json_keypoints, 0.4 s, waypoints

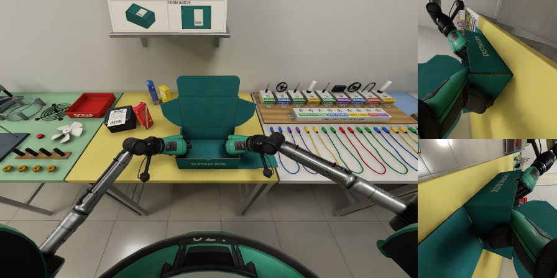R 478 -104 870, 65 0 -76, -9 99 -8, 0, tips 14 40 124, 19 53 126, 4 50 124, -12 46 121, -27 48 109. L 462 119 877, 60 -2 -80, 0 100 -2, 7, tips 16 -34 124, 21 -56 124, 4 -56 123, -12 -56 122, -27 -57 109. Base. Head 0 48. Camera 91 0 1393, 64 0 -77, 0 -100 0
{"right": {"points": [400.0, -103.6, 960.8, 479.1, -114.1, 870.6, 477.3, -94.2, 869.0], "thumb": [14.3, 40.2, 124.0], "index": [18.9, 53.3, 126.2], "middle": [4.5, 50.4, 123.7], "ring": [-11.8, 46.4, 121.0], "little": [-26.6, 47.6, 109.2]}, "left": {"points": [390.3, 120.9, 973.3, 462.4, 132.4, 877.0, 462.3, 105.3, 877.6], "thumb": [15.8, -33.8, 123.8], "index": [20.6, -55.6, 124.1], "middle": [4.3, -56.2, 123.3], "ring": [-12.4, -56.0, 122.1], "little": [-27.4, -57.1, 109.2]}, "base": [0.0, 0.0, 0.000], "head": [-0.001, 0.839]}

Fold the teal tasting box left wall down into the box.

{"right": {"points": [398.8, -104.1, 946.1, 475.8, -115.0, 854.2, 473.9, -95.2, 852.4], "thumb": [18.0, 70.4, 109.6], "index": [19.1, 33.5, 117.5], "middle": [5.0, 44.8, 121.7], "ring": [-11.4, 44.2, 120.0]}, "left": {"points": [390.4, 121.2, 950.0, 464.5, 133.1, 855.3, 464.3, 104.6, 855.9], "thumb": [16.8, -32.9, 123.8], "index": [20.8, -54.2, 123.6], "middle": [4.3, -56.6, 123.3], "ring": [-12.3, -57.2, 122.0], "little": [-27.5, -58.7, 109.3]}, "base": [-0.1, -0.2, -0.001]}
